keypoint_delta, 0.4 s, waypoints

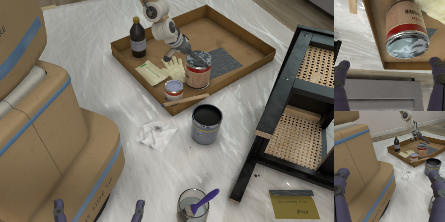R -121 504 208, -11 20 97, 98 18 7, 126, tips 0 -74 146, 0 74 147. L 115 721 940, 53 77 36, -59 3 81, 126, tips 0 74 146, 0 -74 147. Camera 942, 0 75 66, 100 0 0

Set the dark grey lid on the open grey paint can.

R500500500500500499500500500 L507508548483496505499501518i500501500
